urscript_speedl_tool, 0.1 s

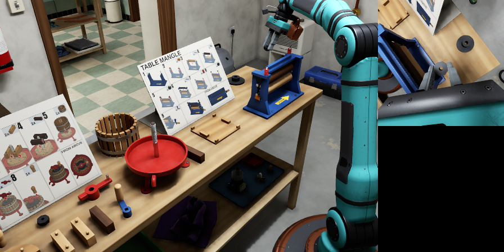R 335 548 1468, -39 91 -14, -35 -1 94, 31. Base. Camera 765, -2 55 84, 100 4 0

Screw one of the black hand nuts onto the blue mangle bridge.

speedl(in_tool([-0.099, -0.113, -0.126, 0.12, 0.00, -0.30]), a=5)
rq_move(255)
set_base([0.000, 0.000, 0.00])
